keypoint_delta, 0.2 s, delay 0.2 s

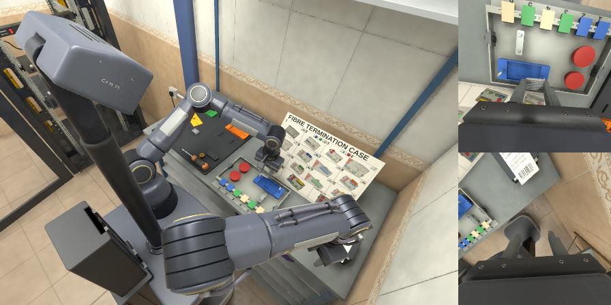R 246 649 203, 0 100 1, 28 1 -96, 56. L 180 809 582, -1 100 0, -79 0 62, 35. Base. Camera 902, 2 76 65, 100 -2 0

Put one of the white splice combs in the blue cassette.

R500500500 L523536479507501500495500500 B500500500
